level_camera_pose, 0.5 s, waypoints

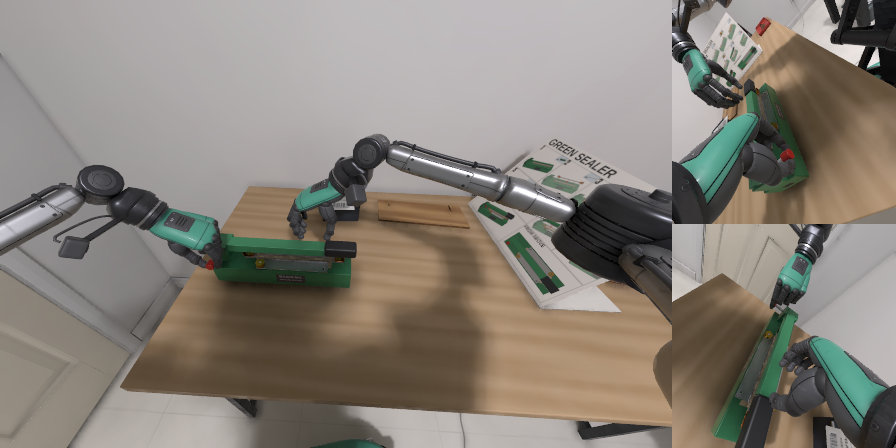R -41 347 363, -1 100 0, -99 0 14, 42, tips 14 18 125, 21 75 125, 4 75 125, -12 76 122, -28 78 109. L -263 391 311, 0 99 11, -100 0 3, 5, tips 15 -32 124, 16 -60 126, 7 -45 62, -10 -43 56, -22 -42 51. Base. Head -10 33. Camera 489, 2 66 75, 100 -2 0
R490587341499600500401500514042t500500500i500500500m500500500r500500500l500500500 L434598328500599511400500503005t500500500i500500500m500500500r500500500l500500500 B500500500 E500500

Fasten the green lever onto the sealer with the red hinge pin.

R490587341499600500401500514043 L435598333500599512400500503000t501489497i502510496l501501501
